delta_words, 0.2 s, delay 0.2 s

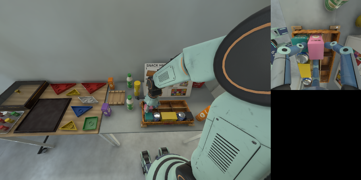R 99 572 305, -2 100 0, 49 1 87, 54, tips 0 -36 146, 31 17 146, -29 17 146. Base. Camera 1490, 0 78 63, 100 0 0

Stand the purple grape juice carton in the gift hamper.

R up 13 open 3t500499500i500501500m497502500 B500500500
